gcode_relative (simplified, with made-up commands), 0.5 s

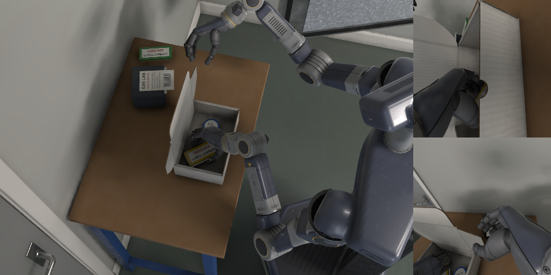R 637 -94 1123, -18 76 -63, 96 27 5, 33, tips 15 24 124, 21 71 125, 4 72 125, -13 72 122, -27 74 109. L 519 96 930, 31 46 -83, -84 55 -1, 63, tips 15 -8 124, 21 -86 125, 4 -87 125, -12 -85 122, -27 -86 109. Base. Camera 135 659 2525, 23 -35 -91, -87 -50 -3

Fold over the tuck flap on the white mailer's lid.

T1 G91 G1 X7.1 Y-6.9 Z-7.2 A2.4 B2.1 C-0.2 S33.6
T1 M100 (thumb) 0.1 -3.4 -0.5
T1 M100 (index) 0.0 0.5 -0.4
T1 M100 (middle) 0.0 -1.5 -1.3
T2 G91 G1 X-1.7 Y-5.9 Z86.2 A-4.5 B-3.5 C3.0 S58.8
T2 M100 (thumb) -0.1 -3.4 0.0
T2 M100 (index) 0.0 3.3 0.0
T2 M100 (middle) 0.0 3.3 0.0
T2 M100 (ring) 0.0 1.6 0.0
T2 M100 (little) -0.8 0.0 0.0
